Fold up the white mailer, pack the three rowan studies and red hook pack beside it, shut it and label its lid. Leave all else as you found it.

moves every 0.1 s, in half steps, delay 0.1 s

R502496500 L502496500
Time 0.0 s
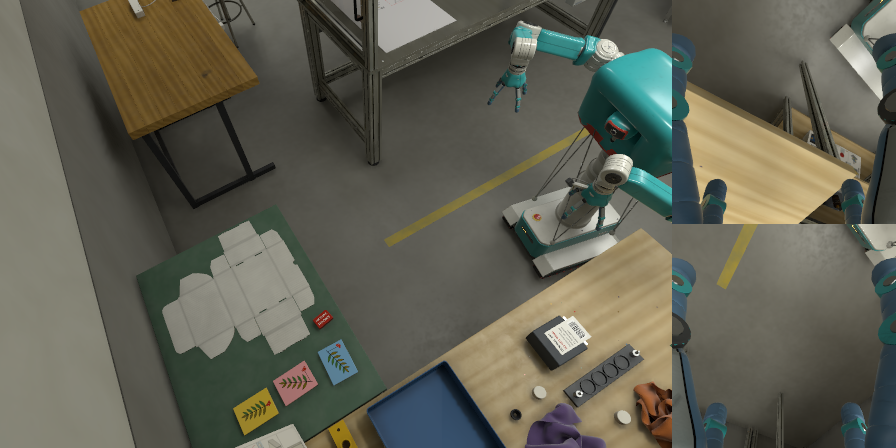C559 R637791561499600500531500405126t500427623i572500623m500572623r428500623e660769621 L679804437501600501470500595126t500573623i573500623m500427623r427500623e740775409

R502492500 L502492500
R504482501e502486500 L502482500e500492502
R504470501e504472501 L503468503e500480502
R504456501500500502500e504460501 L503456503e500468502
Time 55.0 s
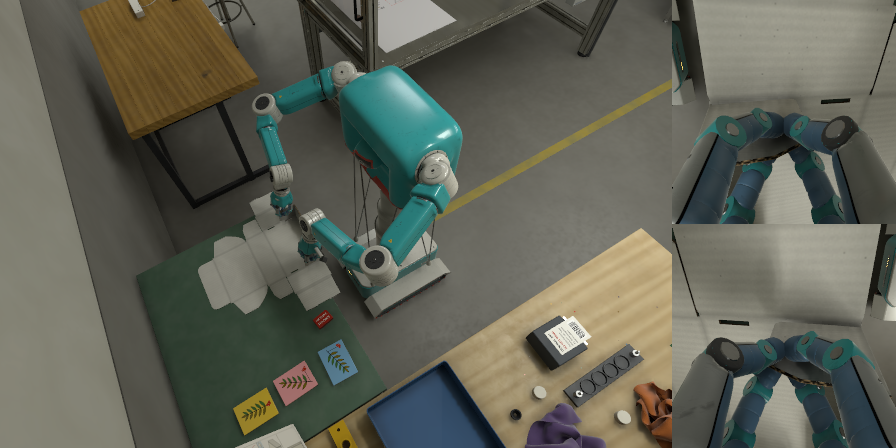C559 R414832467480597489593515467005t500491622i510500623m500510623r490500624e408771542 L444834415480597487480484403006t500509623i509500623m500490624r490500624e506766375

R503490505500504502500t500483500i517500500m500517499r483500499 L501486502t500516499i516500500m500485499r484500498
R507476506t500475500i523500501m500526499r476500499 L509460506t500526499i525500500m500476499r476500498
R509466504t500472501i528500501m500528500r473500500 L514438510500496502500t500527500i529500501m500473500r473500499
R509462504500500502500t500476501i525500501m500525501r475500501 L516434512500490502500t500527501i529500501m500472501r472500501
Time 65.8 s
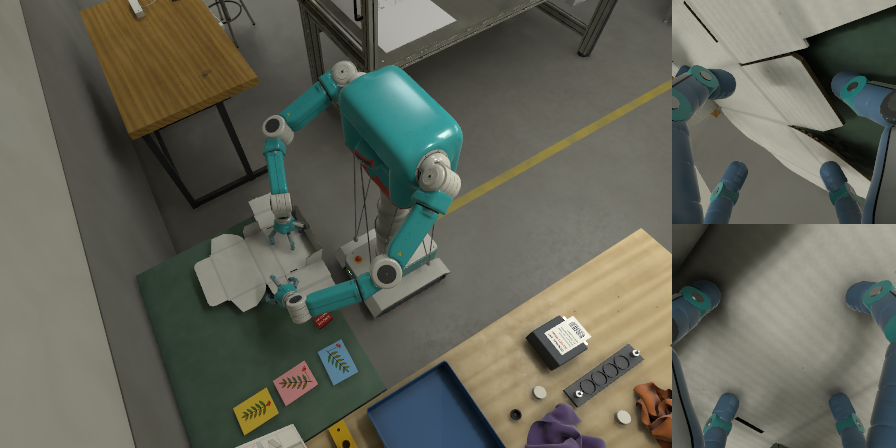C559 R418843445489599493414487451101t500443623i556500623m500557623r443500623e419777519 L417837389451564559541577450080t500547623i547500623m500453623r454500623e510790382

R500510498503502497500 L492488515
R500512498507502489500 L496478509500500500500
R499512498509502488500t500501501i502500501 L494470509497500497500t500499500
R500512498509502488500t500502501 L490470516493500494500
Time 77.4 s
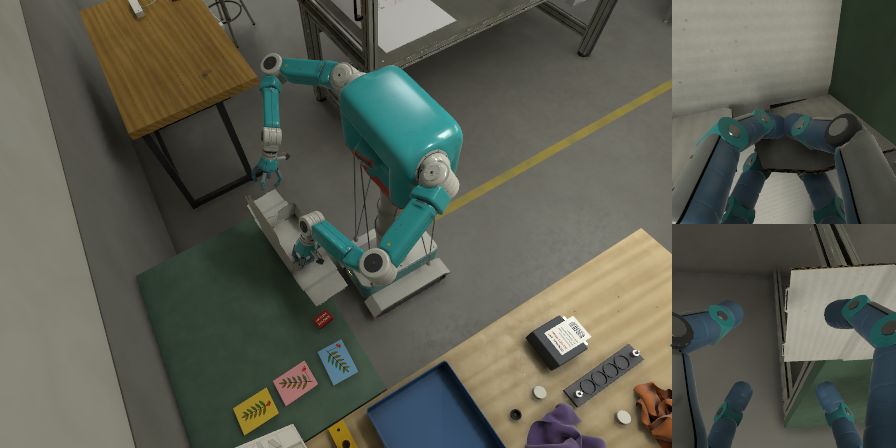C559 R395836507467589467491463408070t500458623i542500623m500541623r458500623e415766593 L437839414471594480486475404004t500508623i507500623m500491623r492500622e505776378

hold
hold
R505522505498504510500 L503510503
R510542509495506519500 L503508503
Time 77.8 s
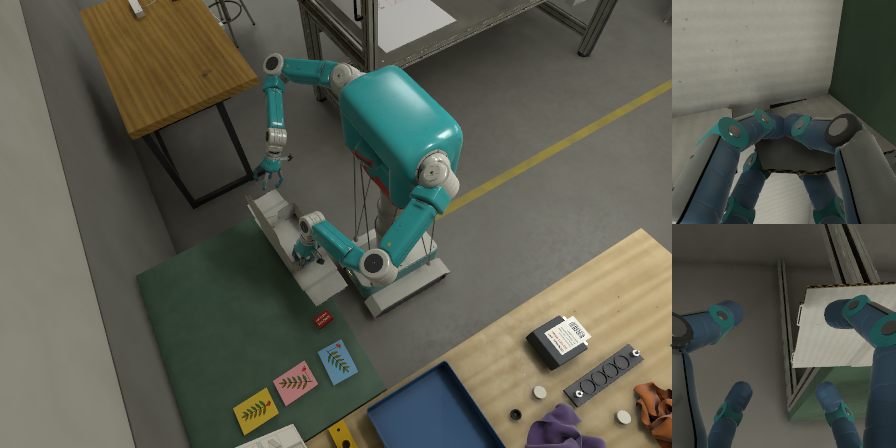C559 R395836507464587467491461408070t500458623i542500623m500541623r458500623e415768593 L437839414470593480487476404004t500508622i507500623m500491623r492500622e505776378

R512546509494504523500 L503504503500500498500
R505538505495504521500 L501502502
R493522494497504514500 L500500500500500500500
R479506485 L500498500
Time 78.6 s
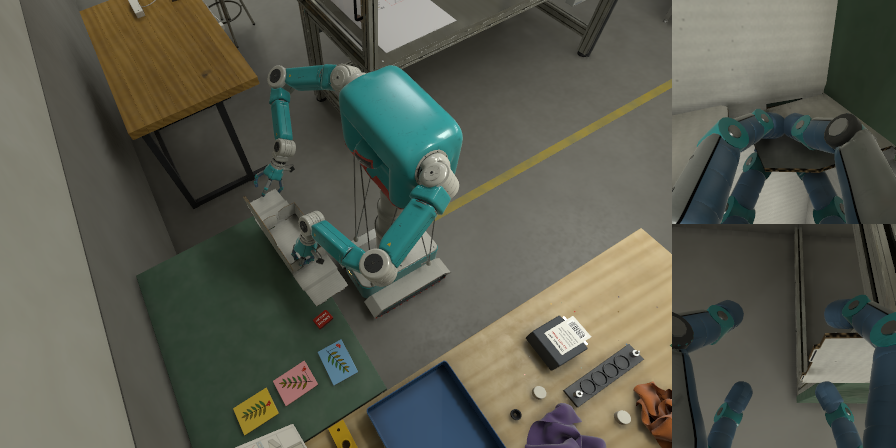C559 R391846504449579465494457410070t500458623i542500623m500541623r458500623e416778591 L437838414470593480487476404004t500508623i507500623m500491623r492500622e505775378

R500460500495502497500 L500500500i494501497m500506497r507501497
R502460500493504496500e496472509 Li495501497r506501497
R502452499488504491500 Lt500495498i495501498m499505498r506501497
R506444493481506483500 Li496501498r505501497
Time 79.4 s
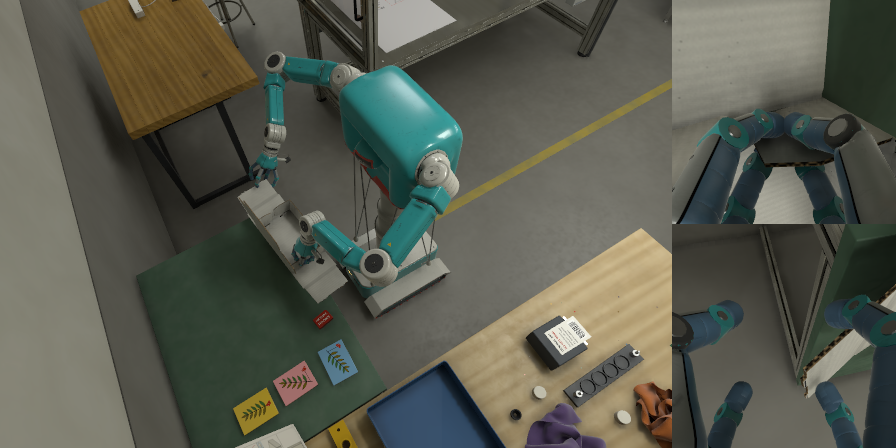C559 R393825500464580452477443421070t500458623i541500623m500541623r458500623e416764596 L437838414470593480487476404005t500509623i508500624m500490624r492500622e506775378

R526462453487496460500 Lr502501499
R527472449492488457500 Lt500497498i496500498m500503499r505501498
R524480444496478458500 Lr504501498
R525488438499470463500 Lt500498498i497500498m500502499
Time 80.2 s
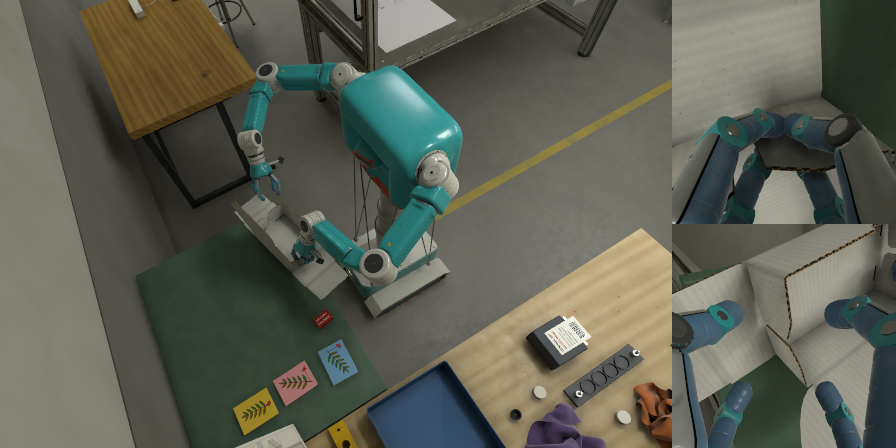C559 R406817476525581447470454416070t500458623i542500623m500541623r458500623e408768572 L437838414469593481486476404004t500508623i508500623m500491623r491500622e505775378

R534520446504486491500 Lt500494497i493501497m500506497r508501496
R532530454508496502500e496508441 Lt500495497i494501497m500505498r507501497
R525538467516500512500 Li495501497m500504498r506501497
R516538477521500515500 Lt500496498i495501498m500503499r505501498
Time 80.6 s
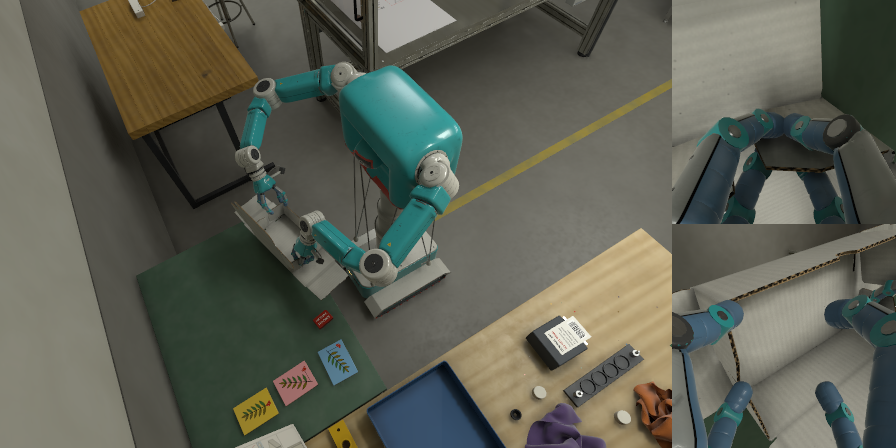C559 R413823465533582454475460412070t500458623i542500623m500541623r458500623e407770559 L437838414469593481486476404004t500508623i508500623m500491623r491500622e505775378

R512528484526500519500 Lt500497498i496501498r505501498
R508516492530500522500 Li496501498r505501497
R506512493532500522500 Li496501498r505501497
R505510495532500522500 Lt500496498i496501498r505501497
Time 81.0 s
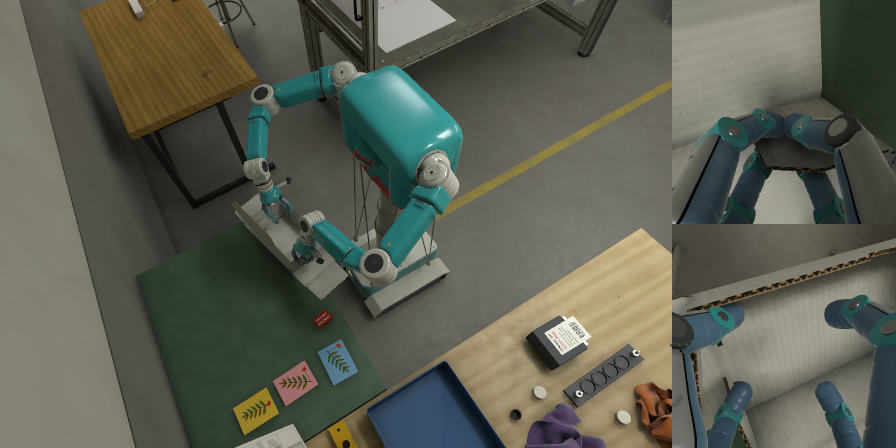C559 R414829462520594472480476405069t500459623i542500623m500541623r458500623e406766547 L437838414469593481486476404005t500508623i508500623m500491624r491500622e505775378

R505510495532500522500 Lt500495497i494501497m500505497r507501496
R505510495530500522500 Lt500494497i493501497m500506497r508501496
R505504497519500515500 Li492501497r509501496
Lt500493496i491501495m499507496r510501495
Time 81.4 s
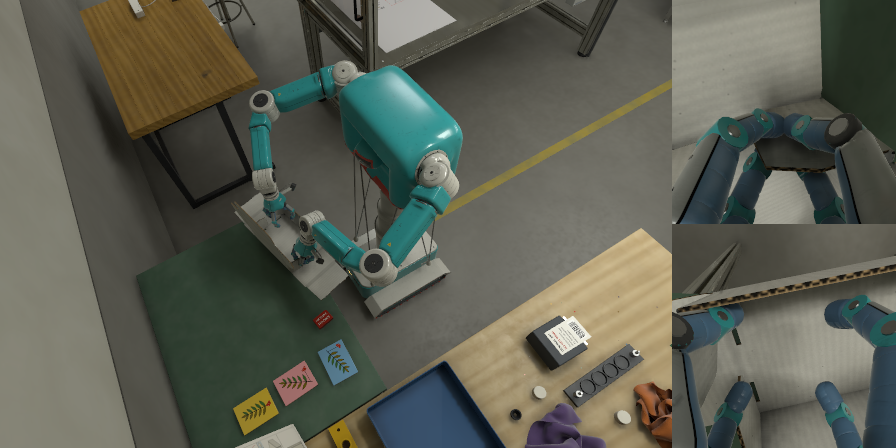C559 R415832461505600494482495402069t500459623i542500623m500541623r458500623e408763535 L437838414469593481486476404004t500508622i508500623m500491623r491500622e505775378

R501498502 Li491501495r510501495
Lt500493497i492501496m499507497r509501495
Lt500494497i493501496m499506497r509501495
Li492501496m499506497r509501495
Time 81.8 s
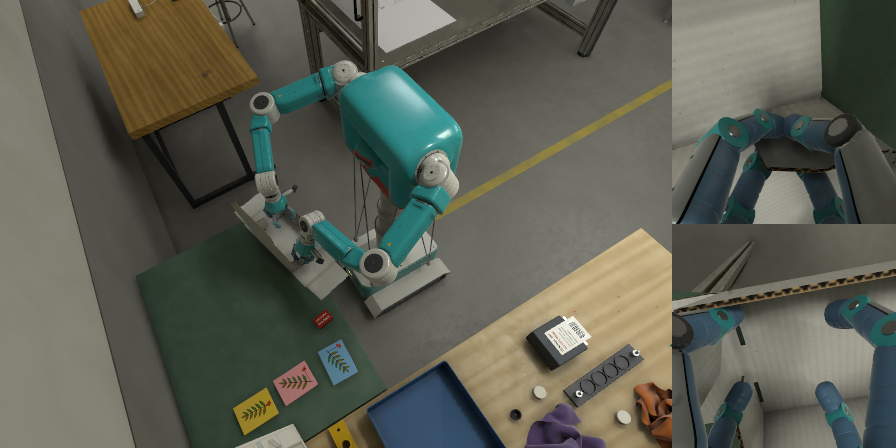C559 R415833461504600495482496402069t500459623i542500623m500541623r458500623e409763535 L437838414469593481486476404004t500508623i508500623m500491623r491500622e505775378

Li493501497r509501496
R504498501 Li494501497m499504498r508501496
Lt500495497i494501497r507501496
Li495501498r507501497
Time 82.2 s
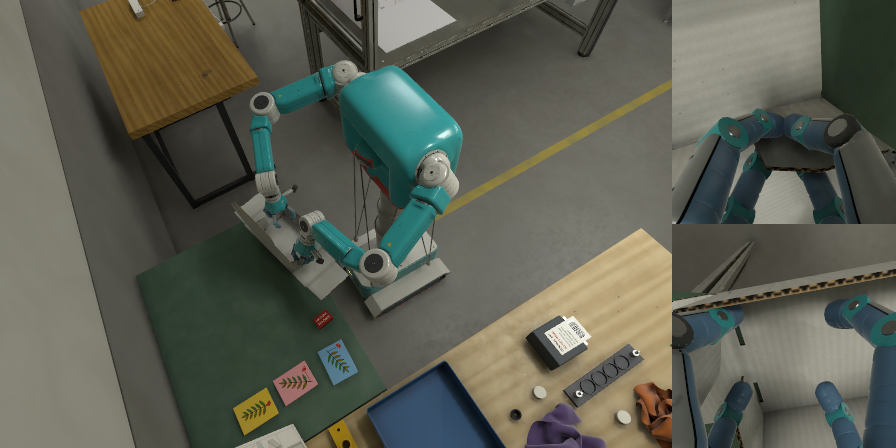C559 R415833461504600495482495402069t500459623i542500623m500541623r458500623e409763535 L437838414469593481486476404004t500508623i508500623m500491623r491500622e505775378

Lt500496498i495501498m500503499r506501497
Li495501498r507501497
R499490496 L500500500500496498500t500495497i494501497m500504498r507501496
R495478486 L499500504500494498500i495501497r507501496
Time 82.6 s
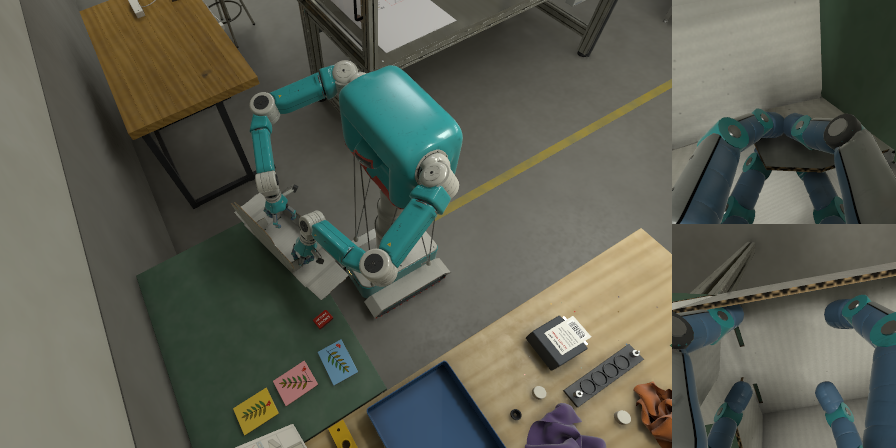C559 R415833461504600495482495402069t500459623i542500623m500541623r458500623e409763534 L437838414470593481487476404004t500508623i508500624m500491623r491500623e505775378

R494460484 L497500505500492500500t500496498i495501498r506501497
R494440492e497464495 L497500505500490500500t500495498i495501498r507501497
R483434510497498503500 L497500505500490498500t500494497i493501497m500506497r508501496e487498509
R467448533490496508500 L497500505500490498500i492501496r509501495
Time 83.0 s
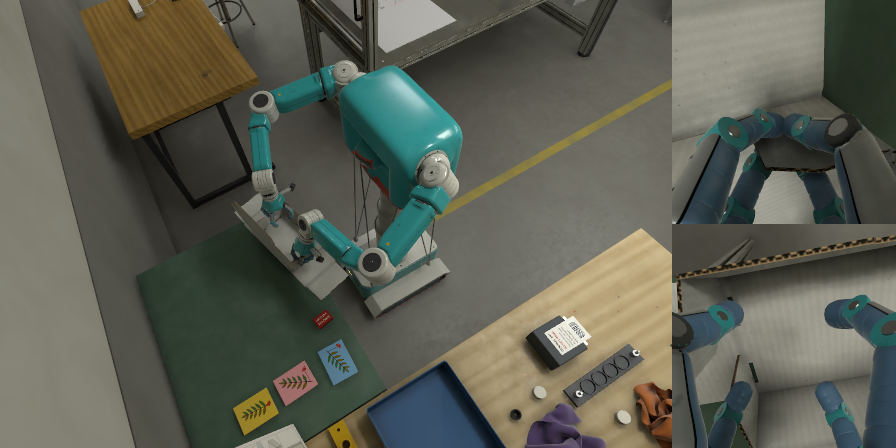C559 R413823459503600494482495402069t500459623i542500623m500541623r458500623e408756534 L436838415472594479492476403004t500508623i508500624m500491623r491500622e503776380

R452468554485492513500 L494500507500492500500i493501497m500505498r508501496
R440488570479488518500 L496502509500492500500t500495497i495501497m500504498r507501496
R434500576477488519500 L498500508500492498500t500496498i495501498r506501497
R433504578476488521500 L499502506499494498500i496501498m500504498r506501497
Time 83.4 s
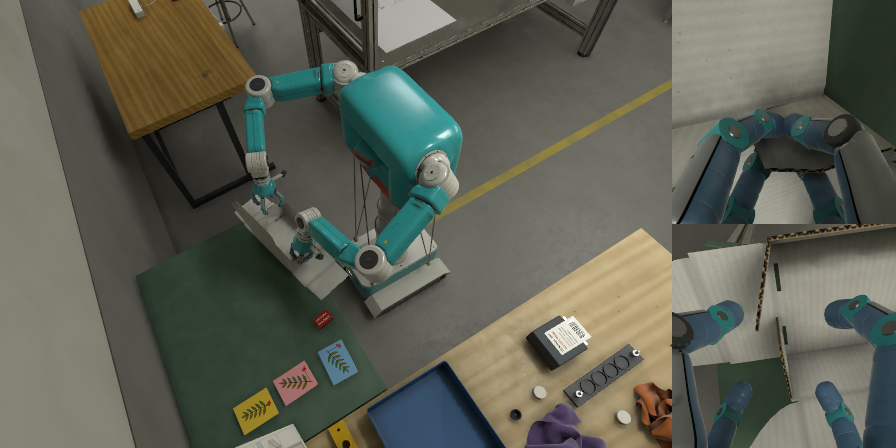C559 R401818471493598481490481402069t500459623i542500623m500541623r458500623e405754556 L435838416474594478498476403005t500508623i508500623m500490623r492500622e501776381

R435508579476488523500 L501504506500496500500i495501498r506501497
R441514580475490527500 L502506507i495501497r506501497
R454528579473494533500 L504508507i495501497r506501497
R472544573470500538500 L504508507
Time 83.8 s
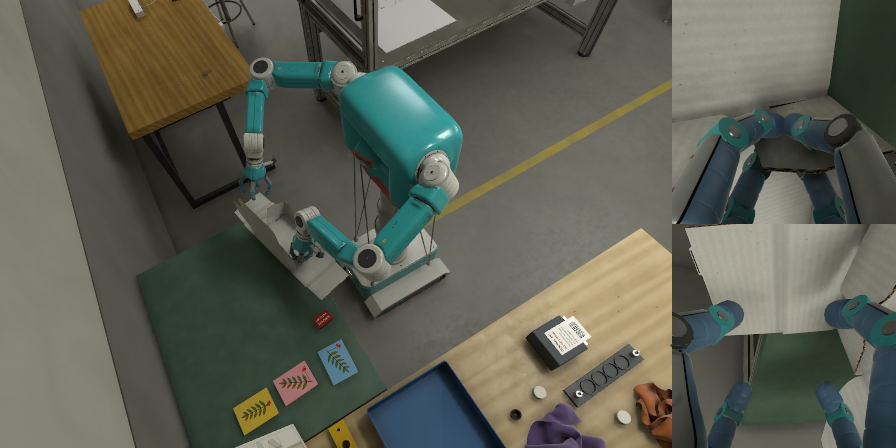C559 R387820488477590462503462407069t500458623i542500623m500541623r458500623e409756581 L435839417474594477501476403005t500508623i508500623m500490623r492500622e501776382

R486552565470504540500e543562593 L504510507
R492554558472506540500 L504512507t500495497i495501498m500505498r507501497
R493552554474506541500 L504512507t500494497i494501498r508501496
R495544544477504534500 L506514508i494501498m500505498r508501496
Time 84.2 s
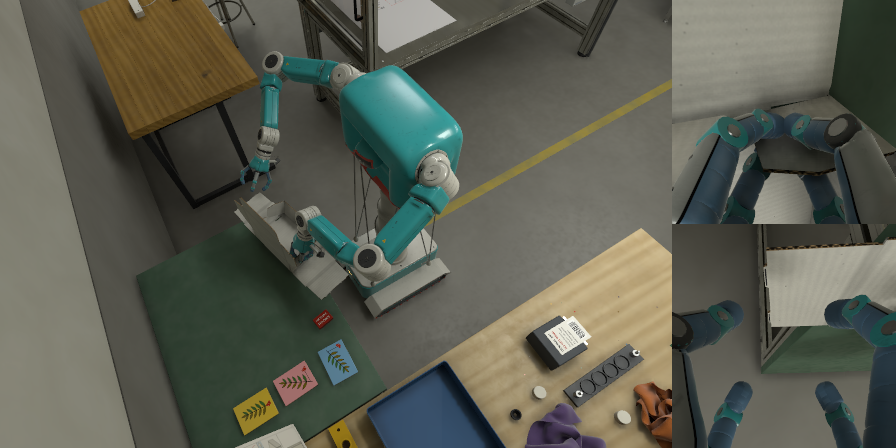C559 R383832501452570446514446417070t500458623i542500623m500541623r458500623e419771599 L435839418474594476502476403004t500508623i508500623m500491623r492500622e501777382

R498522524487502518500 Lt500493496i493501496m500506497r509501495
Li493501496r509501495
Li494501497m500505498r509501496
R500498500 Lt500492496i493501497m500506497r510501495
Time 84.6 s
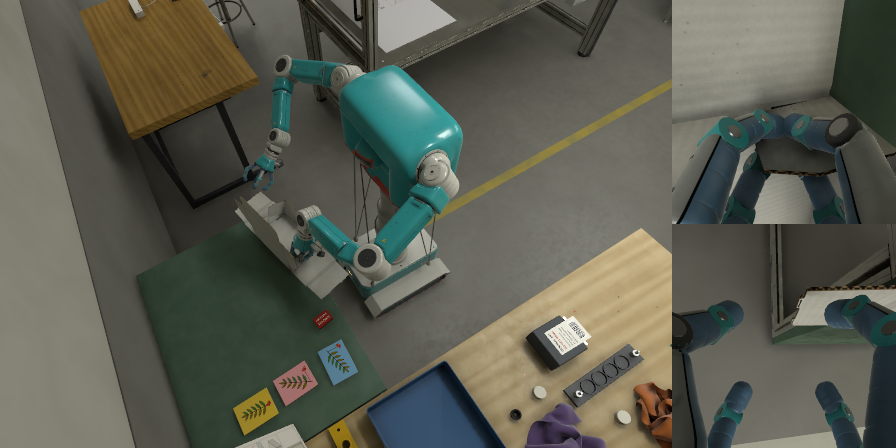C559 R383836505444559442520441422070t500458623i542500623m500541623r458500623e423776602 L435840418474594476501476403004t500508622i507500623m500491623r492500622e501777383

Lt500491495i491501495m499508496r512501493
Li490502495r512501493
R498498501 Li491502495r512502493
Li491502495r512502493
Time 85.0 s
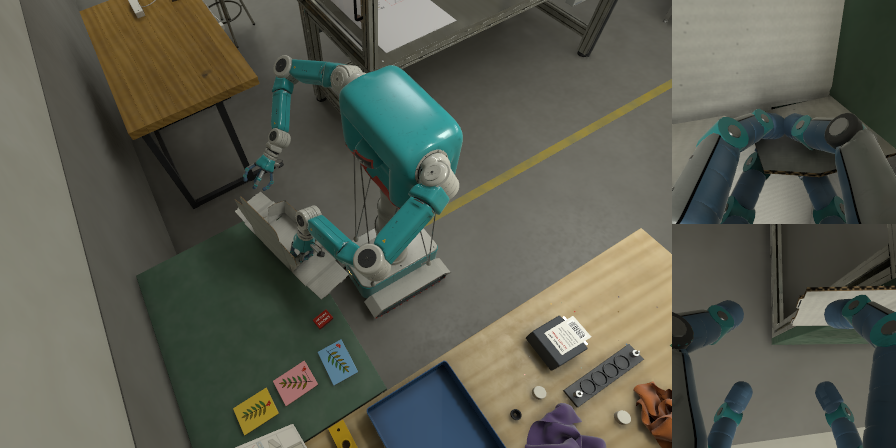C559 R383836506444559442520441422070t500458623i542500623m500541623r458500623e423776602 L435840418474594476501476403004t500508622i507500623m500491623r492500622e501777383

Li491502495r512502493
Li490502495r512502493
Lt500490495i490502495r512502493
R504496499 Li490502495r513502493
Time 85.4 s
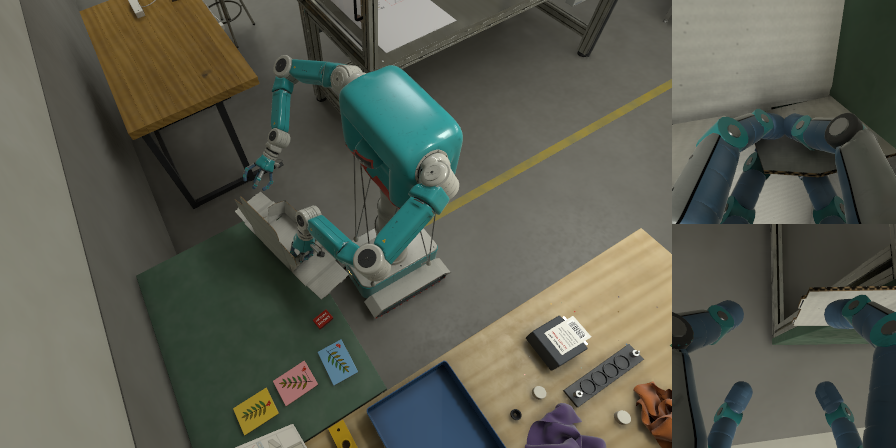C559 R382836506444559442520441422070t500458623i542500623m500541623r458500623e423776602 L435840418474594476501476403003t500508622i507500623m500491623r492500622e501777383

R537496499506498499500 Li490502495r513502493
R582496500513498499500 Li491502496r512502493
R607496493517498498500 Lt500491495i491502496m499507497r512502493
R607496483517498498500 Li492502496m499506497r511502493
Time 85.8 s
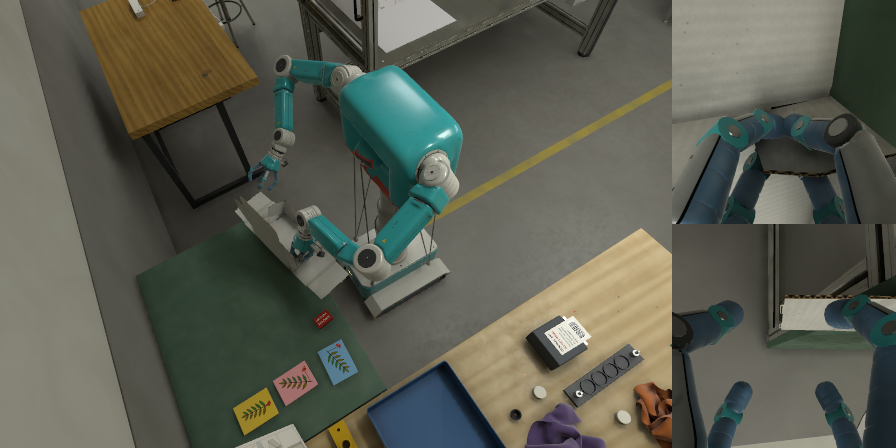C559 R394836506445563445520446418070t500458623i542500623m500541623r458500623e423777602 L435840418474594476501476403003t500508622i507500623m500491623r492500622e501777383

R596496462514498495500 Lt500492496i493502497r511502494
R589498439510498494500e480556423 Li493502497m500505498r510502495
R580498425508500494500 Li493502497r510502495
R577498420508500492500 Lt500493496i493502497r510502495
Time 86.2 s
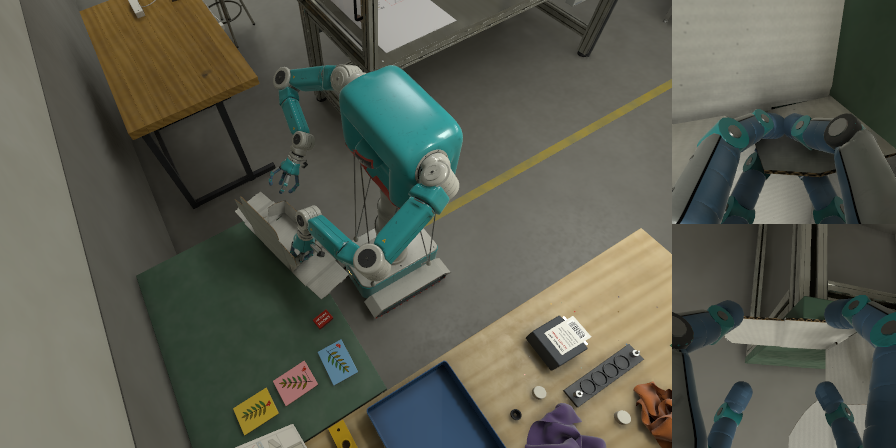C559 R415836496448570450520453414070t500458623i542500623m500541623r458500623e420789587 L435840418474594476501476403004t500508623i507500623m500491623r492500622e501777383

R577498420508500492500 Li494502497r509502495
R575498422508500494500e502550383 Li494502497r509502495
R552500430505500495500 Li494502497r509502495
R522500446503500497500 Li494502497r509502495
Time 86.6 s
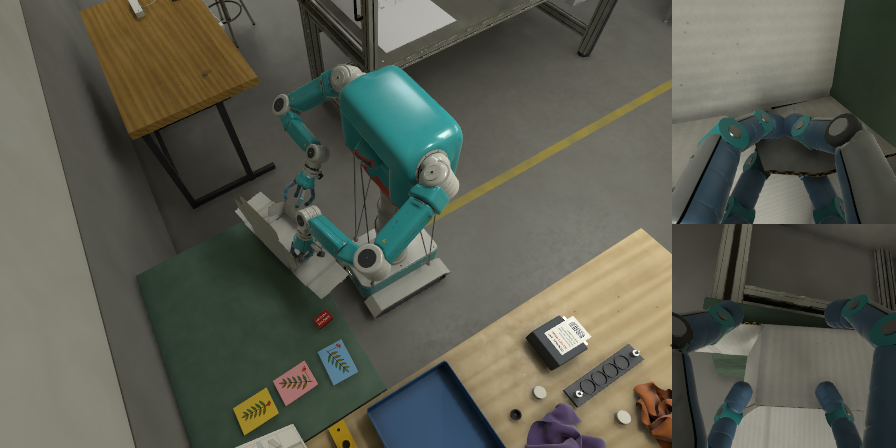C559 R431836478452575454517457411070t500458623i542500623m500541623r458500623e420800563 L435840418474594476501476403004t500508622i507500623m500491623r492500622e501777383

R503498464 Li493502497r510502495
R491496477500500498500 Lt500492496i493502497r510502495
R485496484 Li493502496m500506497r510502494
R484496488 Li493502496r510502494
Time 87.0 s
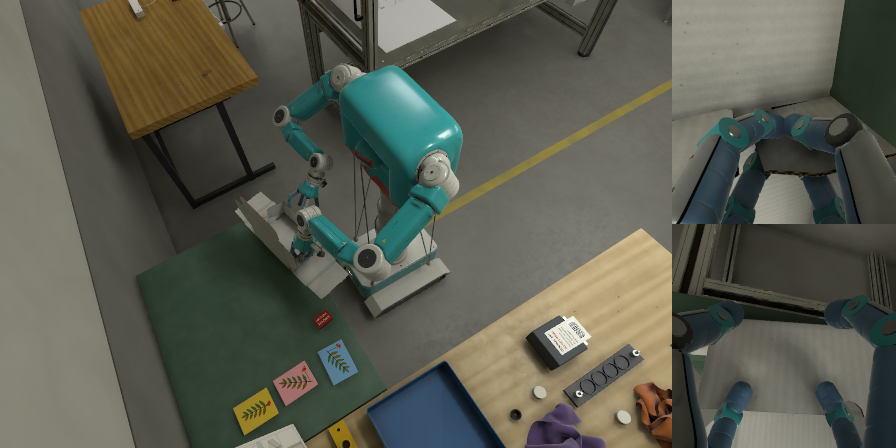C559 R431836471453577456516458411070t500458623i542500623m500541623r458500623e420800557 L435840418474594476501476403004t500508622i507500623m500491623r492500622e501777383

R490496491 Li493502497r510502495
Rr499500500 Li493502497r510502495
Lt500491495i492502496r511502494
Li492502496r511502493
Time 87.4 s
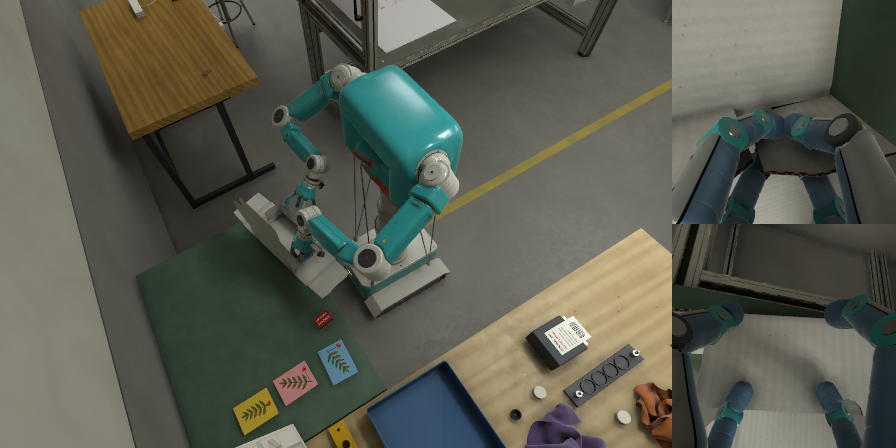C559 R429836470453576456516458411070t500458623i542500623m500541623r459500623e419800557 L435840418474594476502476403004t500508622i507500623m500491623r492500622e501777383

Rr498500500 Li493502497r511502494
Li493502497r511502494
Rr497500500 Li492502497r511502494
Li492502496r511502493
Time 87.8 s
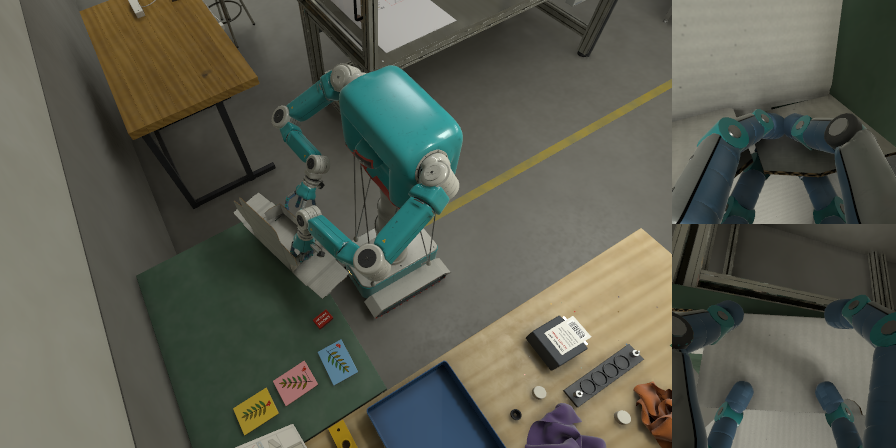C559 R429836470453576455516458411070t500458623i542500623m500541623r459500623e420800557 L435840418474594476502476403004t500508622i507500623m500491623r492500622e501777383

R503498503 Li493502497r511502494
R506498508 Li493502496r511502494
R511498515r499500500 Li493502496r511502494
R512498517 Lt500492496i493502497r511502495
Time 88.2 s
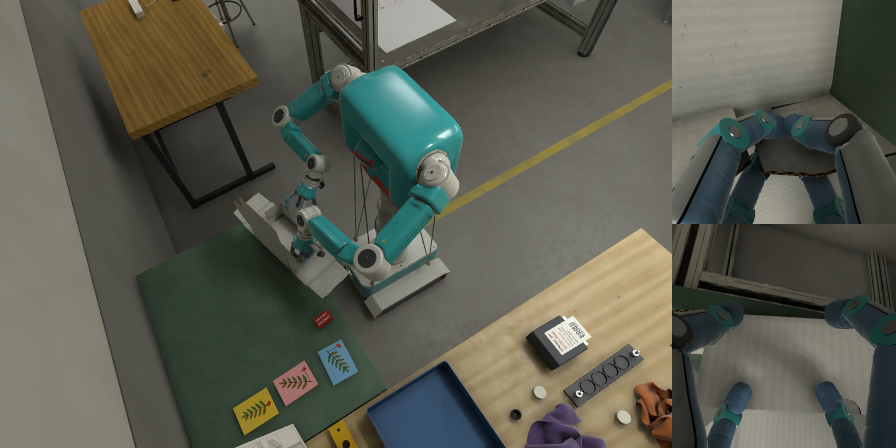C559 R430836471453576455516458411070t500458623i542500623m500541623r457500623e420800558 L435840418474594476502476403004t500508622i507500623m500491623r492500622e501777383

R512498526r501500500 Li493502497r511502494
R514496534 Lt500491495i492502496r512502493
R512498526 Li493502496r511502493
Lt500492496i493502497r511502494
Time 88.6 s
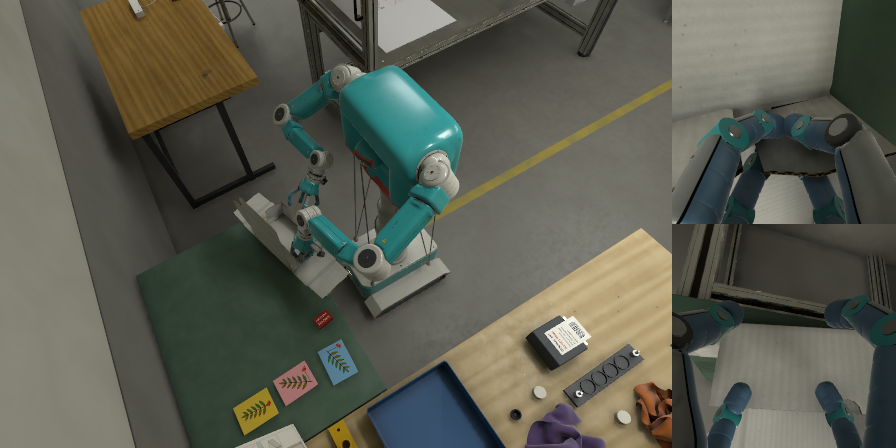C559 R433836477454576455516458411070t500458623i542500623m500541623r458500623e420801562 L435840418474594476502476403004t500508622i507500623m500491623r492500622e501777383

R500498500 Li493502497r510502494
Li492502497r511502494
R498496501 Li492502497r511502494
R476496523503500497500 Li493502497r511502494
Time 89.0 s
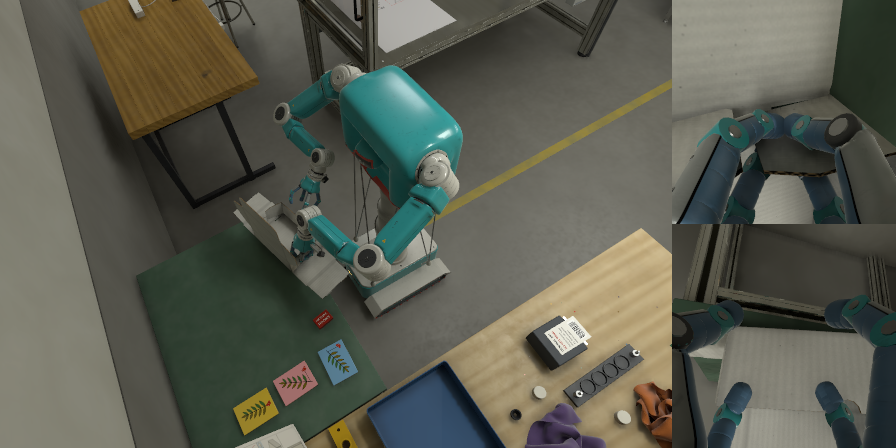C559 R433836477453576455516458411070t500458623i542500623m500541623r458500623e420801562 L435840418474594476501476403004t500508622i507500623m500491623r492500622e501777383

R446494551506498493500e477452569 Li493502497m500505498r510502495
R430492567509498490500 Li494502497r510502495
R428490569509498490500 Lt500493496i494502497r509502495
R424494558509494488500 Li494502497r509502495
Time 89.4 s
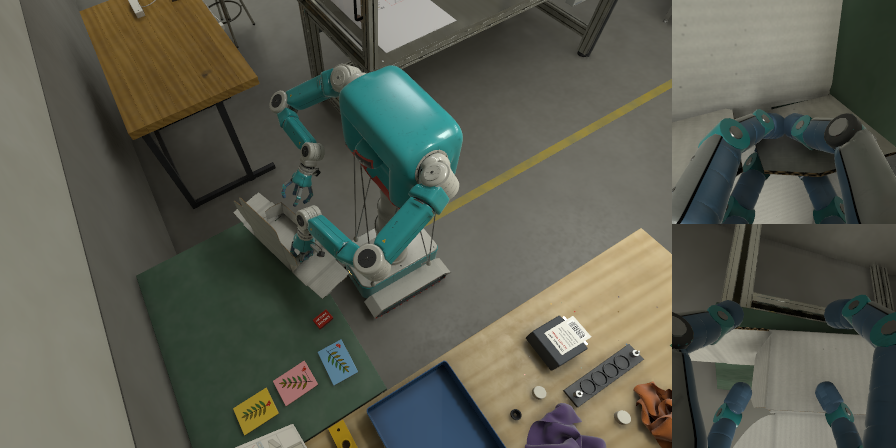C559 R422835488458581459515462409070t500458623i542500623m500541623r458500623e416788579 L435840418474594476501476403004t500508622i507500623m500491623r492500622e501777382

R419498546510488486500 Lt500493497i494502497r508502496
R415500512511476482500 Li494502497r509502495
R416506473510464476500 Lt500493496i494502497r509502495
R426508449508464475500 L503512503t500493496i494502497r509502495
